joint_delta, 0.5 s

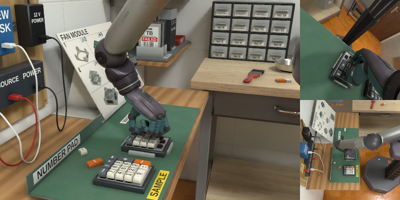R joints -41 76 -37 79 -140 -71 -21, 469 123 32, 12 3 -99, -96 -25 -12, 10, tips 17 28 106, 18 62 104, 6 43 74, -10 40 66, -21 39 60. Torso joints 861. Base. Camera 106 791 398, 44 -83 -33, -88 -47 1

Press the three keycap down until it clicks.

R553477479508551452595509t500499501i497514509m500500500r500500499l501500499 B500500500
